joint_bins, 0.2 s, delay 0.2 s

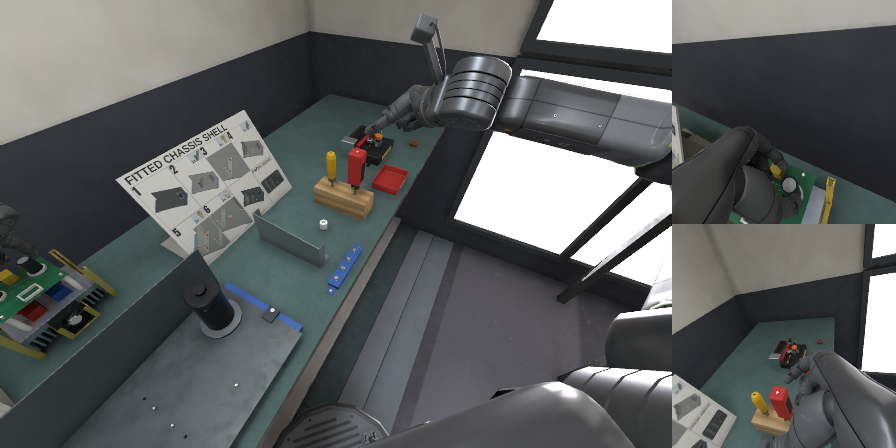R joints 108 66 -97 118 -130 61 -53, 537 -256 383, 55 54 -64, 71 -71 0, 47, tips 15 4 125, 15 89 125, 6 44 74, -10 40 66, -21 39 60. L joints 99 58 -117 79 -127 73 -46, 558 529 189, 41 4 -91, 7 -100 -1, 18, tips 16 -24 124, 15 -70 126, 6 -43 74, -10 -41 66, -22 -40 59. Torso joints 388. Base. Head -16 47. Camera 59 -29 632, 66 -18 -73, -27 -96 -1

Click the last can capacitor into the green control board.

128 128 128 128 128 128 128 125 128 128 128 128 128 128 128 128 128 128 128 128 128 128 128 127 126 129 130 128 130 131 47 128 128 128 128 128 128 128 128 128 128 128 128 128 128 128 128 128 128 128 128 128
